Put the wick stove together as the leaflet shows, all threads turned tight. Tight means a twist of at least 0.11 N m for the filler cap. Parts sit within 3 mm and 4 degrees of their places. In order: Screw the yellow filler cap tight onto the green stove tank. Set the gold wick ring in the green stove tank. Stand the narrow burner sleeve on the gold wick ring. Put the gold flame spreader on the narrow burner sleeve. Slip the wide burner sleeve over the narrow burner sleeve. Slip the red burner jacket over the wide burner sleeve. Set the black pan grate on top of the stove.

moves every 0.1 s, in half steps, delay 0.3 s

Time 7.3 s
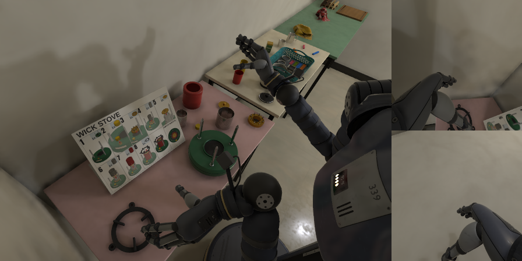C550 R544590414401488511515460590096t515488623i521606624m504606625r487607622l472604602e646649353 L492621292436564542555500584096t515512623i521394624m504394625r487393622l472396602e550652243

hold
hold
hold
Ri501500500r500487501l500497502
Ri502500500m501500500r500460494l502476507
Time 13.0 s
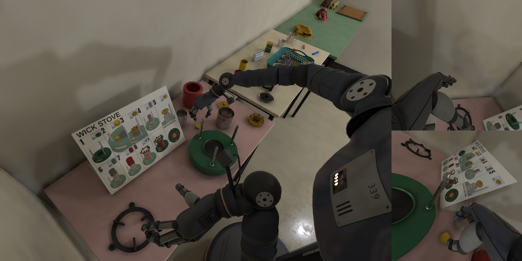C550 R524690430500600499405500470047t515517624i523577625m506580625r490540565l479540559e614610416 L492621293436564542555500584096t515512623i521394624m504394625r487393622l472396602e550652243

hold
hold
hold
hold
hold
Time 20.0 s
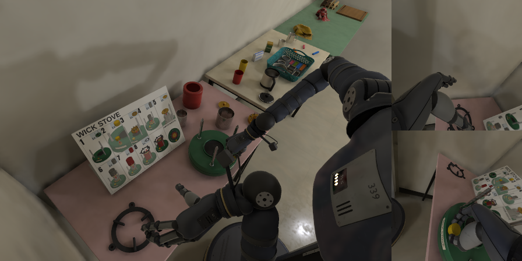C550 R559693374500600500405500468022t515528624i524564625m506565625r490543556l478542551e638600416 L492621293436564542555500584096t515512623i521394624m504394625r487393622l472396602e550652243

R500500500502612502500
R502498500502588500500
R500496500500544500500
R500496500e503518472
R500496500500502500500e503508488
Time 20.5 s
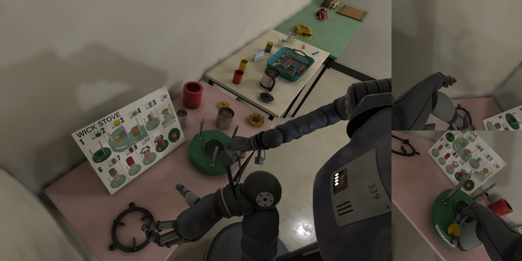C550 R559693374500600500413500550022t516528624i524564625m507565625r490543556l478542551e654625392 L492621293436564542555500584096t515512623i521394624m504394625r487393622l472396602e550652243

hold
hold
hold
hold
hold
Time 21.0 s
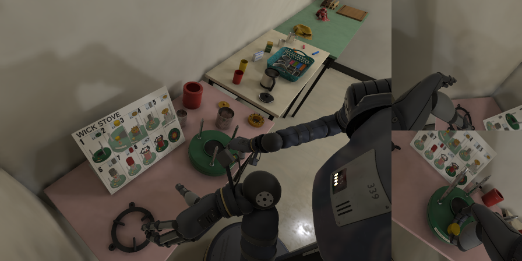C550 R559693374500600500419500559022t516528624i524564625m507565625r490543556l478542551e656632383 L492621293436564542555500584096t515512623i521394624m504394625r487393622l472396602e550652244

R506496495t501510498i499495499m500495499
R514498495t499500500i500499500m500499500
R526498504t500498500i500501500m500501500
R539500514t500496500i499501499m500501499
R547502512500500498500t500495500i499499499m500502499
R546502500t500496500m500504500
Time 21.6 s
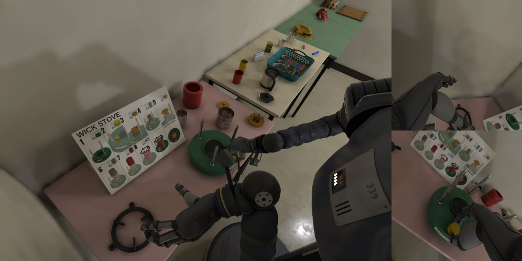C550 R559693374499600500419499559024t517529624i525568626m507568627r490543556l478542551e657631382 L491621293436564542555500584096t515512623i521394624m504394625r487393622l472396602e550652244

R536502481i499492498
R523502464i499492498m500501500
R504502453i500494499
R487502449i501497500
R474504456i501500500e478538474
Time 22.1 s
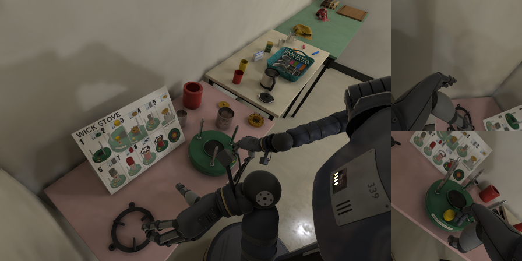C550 R569693375500600501419499559033t516523624i524571625m507570626r490543556l478542551e664624383 L492621293436564542555500584096t515512623i521394624m504394625r487393622l472396602e550652243

R464504463i500502500m501502500r500499501l500500501e468540481
R458508480i500503500m501506501
R458508500i500503501m501509502r500500501
R468506519m501511503
R481506536m501510503
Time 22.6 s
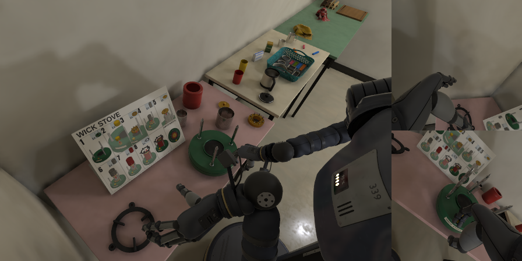C550 R565693364499600501419499559028t516523624i524568624m506564623r490543557l478542551e662632375 L492621293436564542555500584096t515512623i521394624m504394625r487393622l472396602e550652243

R498504544m500507502
R515504549
R530502543m499500500
R537500533m499497500
R544502516m499495499
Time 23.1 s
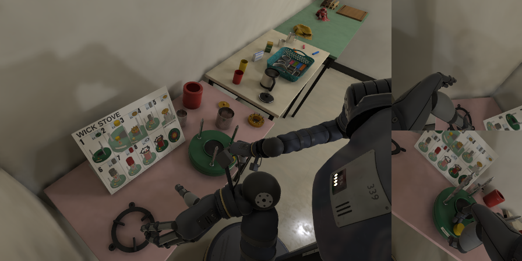C550 R559693370500600501419499559036t516523624i524570625m508577626r490543557l478542552e656635378 L492621293436564542555500584096t515512623i521394624m504394625r487393622l472396602e550652243

R544504498i498493499e530468503
R534504481i499491498m500497499
R523502466i500491498
R504500453i500493499
R487502449
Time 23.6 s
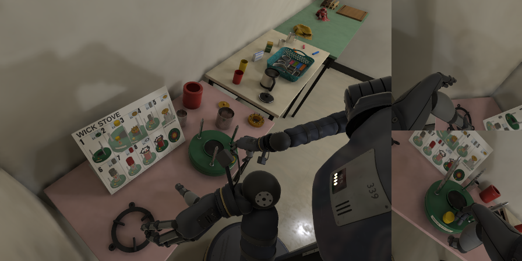C550 R568694376500600501419500559035t516523624i524574626m506572626r490543557l478542552e663625383 L492621293436564542555500584096t515512623i521394624m504394625r487393622l472396602e550652243

R472502456i501501500
R463502465i501503501
R456504480i500504501m501508502
R458508498i500503501m502509503
R468508519m502510503
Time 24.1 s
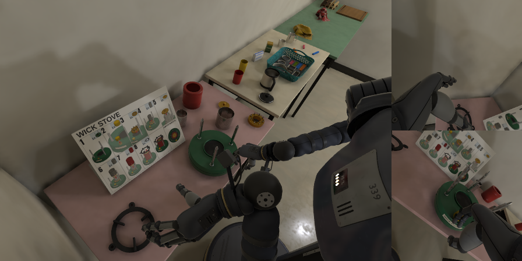C550 R567693366500600501420499559028t516523624i524567624m505564623r490543557l478542552e664630375 L492621293436564542555500584096t515512623i521394624m504394625r487393622l472396602e550652243

R481506536m501510503
R498502544m500507502e495482537
R510502547m499504501
R507502535m499499500
R496500518m499496499
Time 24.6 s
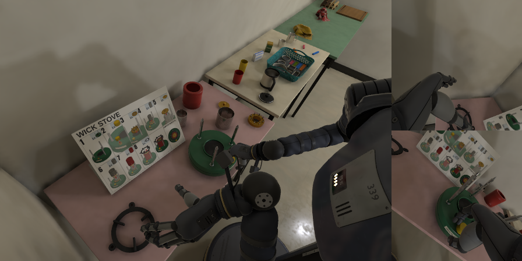C550 R558694368500600500419500559034t516523624i524570625m508574626r490543557l478542552e656636375 L491621293436564542555500584096t515512623i521394624m504394625r487393622l472396602e550652243

R493500507m499495499
Rr500499502l501498502
Rt499500500r500498504l500499503
Ri499500500r500499503l501497504
Rr500498504l500499505
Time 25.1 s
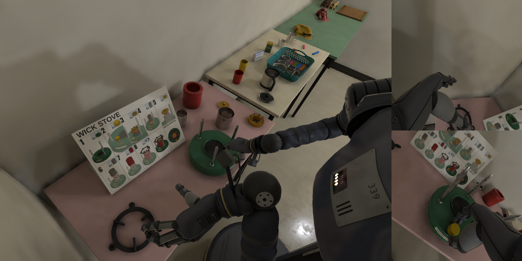C550 R559695374500600500419500559034t516523624i524571626m507573626r490543557l478541552e656633380 L492621293436564542555500584096t515512623i521394624m504394625r487393622l472396602e550652243

Rr500498503
Rr500499503l500501503
Rr500500502
Rl501500501
Rr500501502
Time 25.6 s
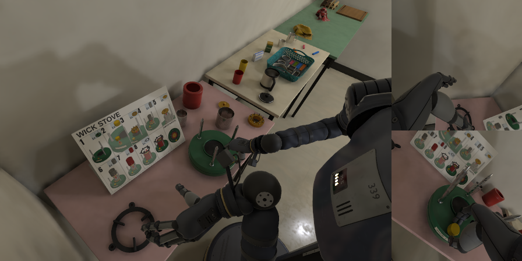C550 R559695374500600500419500559033t515523624i524571626m506572626r490539564l478539559e656633380 L492621293436564542555500584096t515512623i521394624m504394625r487393622l472396602e550652243

hold
R506500495
R513500493
R525500506
R534500519
R540502516m500499499
R540502502i499493498
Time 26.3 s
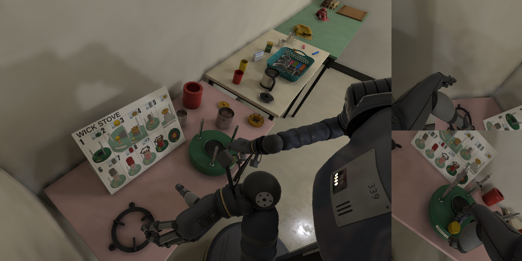C550 R560695374500600500419500559035t515523624i524573626m506572626r490541566l479539560e657632380 L492621293436564542555500584096t515512623i521394624m504394625r487393622l472396602e550652243

R535502483i499492498
R523500470i500492498
R506500459
R494500456i501497500e498518478
R498500474i501500501
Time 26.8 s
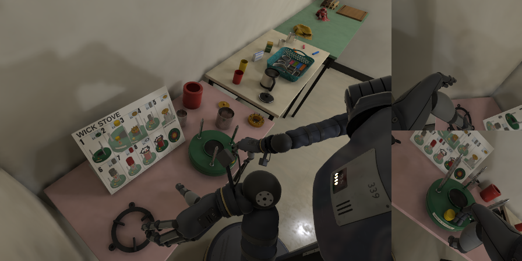C550 R569695375500600501419500559033t515523624i523571625m506571625r490541566l479539560e665626380 L492621293436564542555500584096t515512623i521394624m504394625r487393622l472396602e550652243

R510500499i500503501
R514502519i500504501
R509500533
R496500541
R479500538
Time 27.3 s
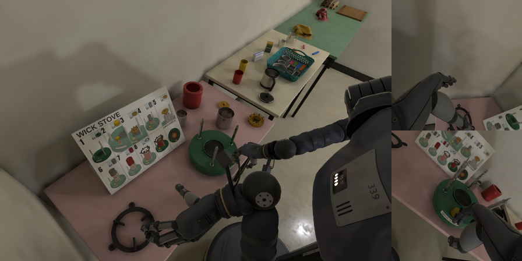C550 R571695369500600501419500559032t515523624i524568625m506571625r490541566l479539560e666627376 L492621293436564542555500584096t515512623i521394624m504394625r487393622l472396602e550652243

R462500526
R455500508
R453498488
R456498476500492500500e460532502
R470500479500454500500e469476561
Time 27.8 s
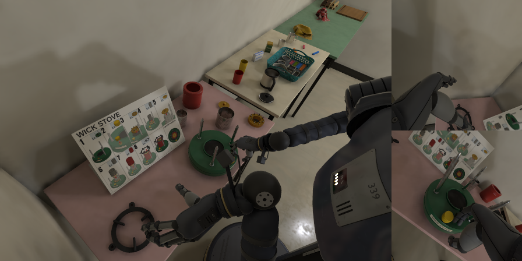C550 R566695378500600500419500559033t515523624i524571625m506571625r490541566l479539560e663625382 L492621293436564542555500584096t515512623i521394624m504394625r487393622l472396602e550652243

R489500491500414500500e467412624
R500500500498394500500e445376648
R502502502498394500500
R500498502498414500500
R500496502500438500500
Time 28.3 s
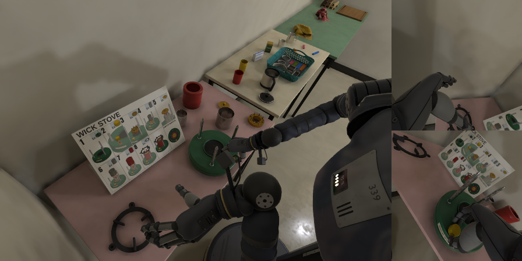C550 R558695374500600501402500520033t515523624i524571625m506571625r490541566l479539560e654623394 L492621293436564542555500584096t515512623i521394624m504394625r487393622l472396602e550652243

R502496500500450500500
R504498500498452500500
R502500504498462500500
hold
hold
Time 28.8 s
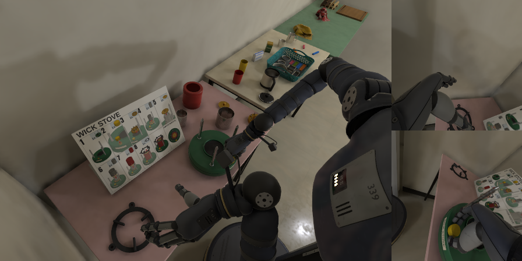C550 R558695374500600501411501455033t515523624i524571625m506571625r490541566l479539560e636601416 L492621293436564542555500584096t515512623i521394624m504394625r487393622l472396602e550652243

R502498498500498500500
R500498498
hold
hold
R500500500500502500500t500504500i500495500m500496500
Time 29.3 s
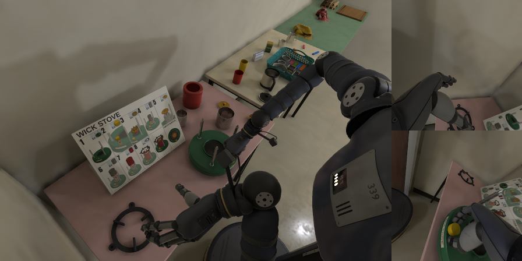C550 R559695374500600501417500444033t515523624i524571625m506571625r490541566l479539560e632597419 L492621293436564542555500584096t515512623i521394624m504394625r487393622l472396602e550652243

hold
R500500498500504500500t500504500i500495500m500496500
R500500500500504500500t500504500i500495500m500496500
R500500500500506500500t500499500i500499500m500496500
R500500500500510500500t500502499i500498499m500499499
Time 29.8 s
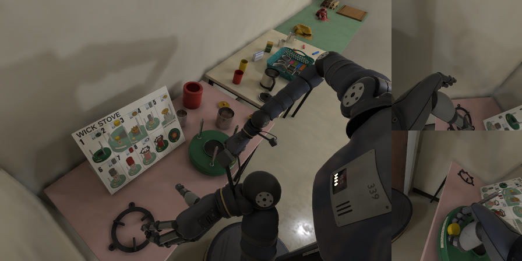C550 R558695374500600501417500445027t516526624i524567626m506568625r490541566l479539560e632597419 L492621293436564542555500584096t515512623i521394624m504394625r487393622l472396602e550652243

R502502498500524500500t501511497i499494498m500496498r500500498l500500498
R502500498500540500500t501518495i499491497m500494497r500500497
R502500500500550500500t502514497i499493499m500495499l501500497
R500500498500564500500t503515496i499493498m499494498r500500497
R498500498500584500500t504516496i498491498m499492498r500500497l501500497
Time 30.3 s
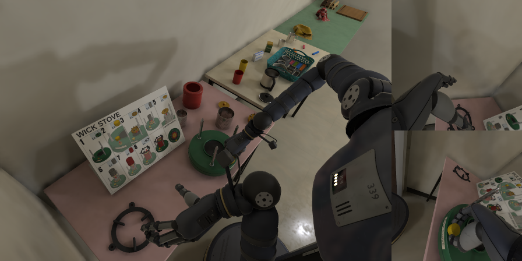C550 R558695374500600501410500457023t514527624i524565625m506566625r490541565l479539559e634599418 L492621293436564542555500584096t515512623i521394624m504394625r487393622l472396602e550652243

R500500500500576502500t504518495i498490497m500491497
R500498502502542502500i498491497m500492497r499500497l500500498
Rl500500498
Ri498490497r500501497l500500498
hold
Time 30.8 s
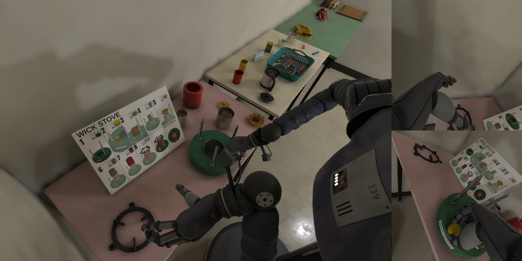C550 R559695374500600500401500516022t515528624i524565626m506565625r491540561l480539555e649615404 L492621293436564542555500584096t515512623i521394624m504394625r487393622l472396602e550652243

R500500500500520500500r500501498l500501498
R500500500500558500500
R500500500500584500500e523596383
R500500500500592500500m500493497r499501499l500501499
R500500500502574500500
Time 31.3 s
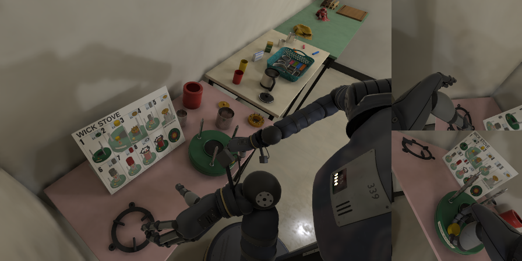C550 R559695374500600501404500528022t516528624i524565625m506564625r490541557l479540552e652619400 L492621293436564542555500584096t515512623i521394624m504394625r487393622l472396602e550652243

R500500500502536500500
hold
hold
R502498502500500500500t507518495m499491497r500501499l500501500
R500498502500522500500
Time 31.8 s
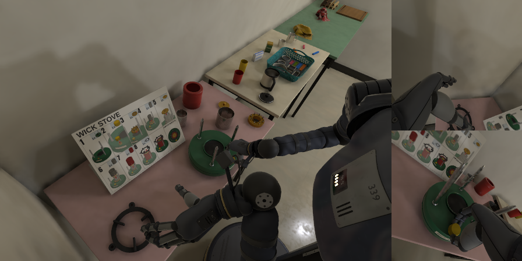C550 R558695374500600501435499576022t512528624i524564625m506566625r490542556l478541551e654639373 L492621292436564542555500584096t515512623i521394624m504394625r487393622l472396602e550652243

R500500502500558500500e469548427
R500500502500564500500
R502500500500536498500t508519494m500492497
hold
hold
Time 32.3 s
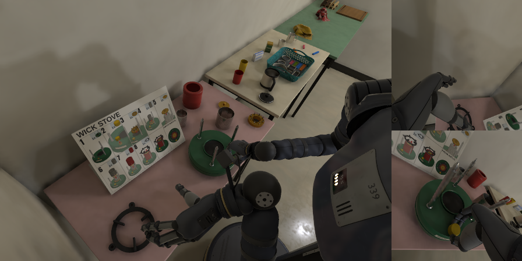C550 R558695374500600500457500590022t512528624i524564625m506565625r490543556l478542551e651643366 L492621293436564542555500584096t515512623i521394624m504394625r487393622l472396602e550652243

Rt512518495
R502500502500522500500
R502500502500558500500
R502500500502564500500t513519494e445532431
R498498498502536500500
